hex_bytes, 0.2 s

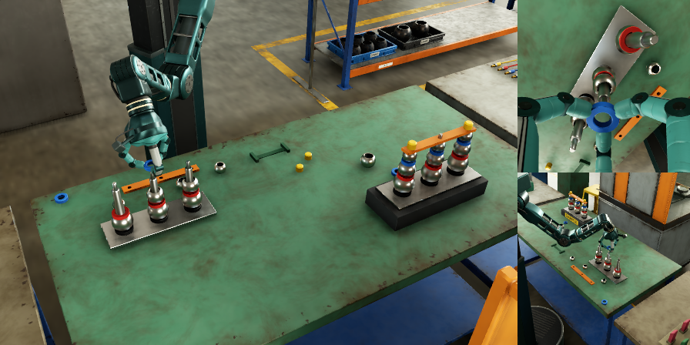R -266 808 1049, 0 100 0, -49 0 87, 28, tips 0 -23 135, 19 11 135, -19 11 135. Base. Camera 1806, 0 62 79, 100 0 0

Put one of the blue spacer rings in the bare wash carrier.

7FC80F8B4800800800E8A800800800800800800800800800800800800
